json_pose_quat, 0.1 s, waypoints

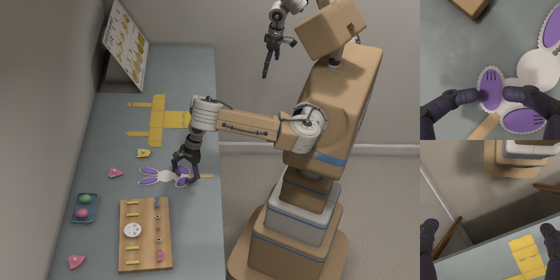R 288 -193 265, 0 0 -100, 0 100 0, 126, tips 0 -74 146, 0 74 147. L 415 321 23, 10 32 -94, 96 -29 1, 26, tips 0 22 129, 0 -21 129. Base. Camera -147 1374 1327, 29 -67 -68, -90 -43 4
{"right": {"position": [0.288, -0.193, 0.265], "rotation": [0.001, 0.000, -1.000, 0.000], "gripper": 0.126, "thumb": [0.000, -0.074, 0.146], "index": [0.000, 0.074, 0.147]}, "left": {"position": [0.415, 0.321, 0.023], "rotation": [0.099, -0.790, -0.589, -0.137], "gripper": 0.026, "thumb": [0.000, 0.022, 0.129], "index": [0.000, -0.021, 0.129]}, "base": [0.000, 0.000, 0.000]}

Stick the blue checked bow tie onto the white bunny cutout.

{"right": {"position": [0.288, -0.194, 0.265], "rotation": [0.001, 0.000, -1.000, -0.001]}, "left": {"position": [0.416, 0.325, 0.037], "rotation": [0.100, -0.769, -0.619, -0.127], "gripper": 0.033, "thumb": [0.000, 0.025, 0.130], "index": [0.000, -0.024, 0.131]}}
